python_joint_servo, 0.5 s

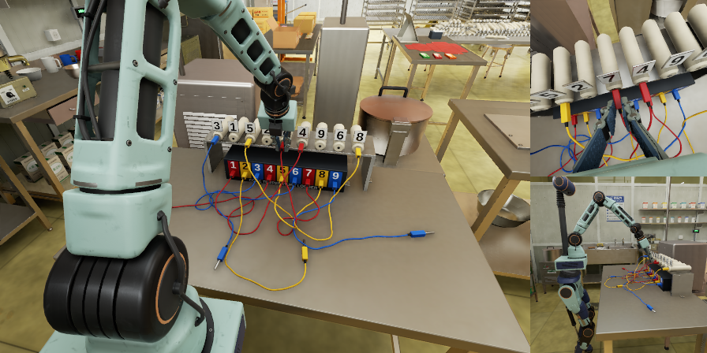R joints -2 30 -19 106 39 21 -42, 625 -117 1031, 48 -4 -88, -7 -100 0, 14. Torso joints 424. Base. Camera -111 -181 1465, 79 13 -60, 14 -99 -3
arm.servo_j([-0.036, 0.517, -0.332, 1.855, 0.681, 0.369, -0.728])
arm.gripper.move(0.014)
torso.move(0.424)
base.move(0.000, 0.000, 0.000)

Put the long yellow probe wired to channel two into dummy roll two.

arm.servo_j([-0.036, 0.519, -0.333, 1.852, 0.680, 0.370, -0.727])
arm.gripper.move(0.025)
